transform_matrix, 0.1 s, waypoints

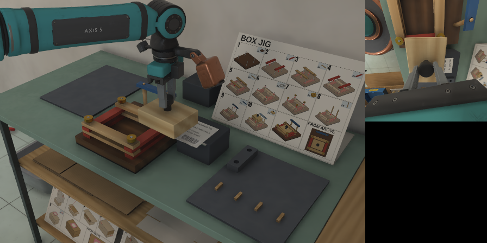R 563 -275 194, 0 -1 -100, 100 -1 0, 35. Base. Camera -252 -759 730, 74 40 -54, 47 -88 -1
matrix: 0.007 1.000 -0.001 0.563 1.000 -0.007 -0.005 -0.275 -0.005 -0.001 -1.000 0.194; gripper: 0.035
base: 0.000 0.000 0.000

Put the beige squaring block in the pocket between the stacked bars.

matrix: -0.047 0.999 -0.004 0.568 0.999 0.047 0.002 -0.167 0.003 -0.004 -1.000 0.195; gripper: 0.025
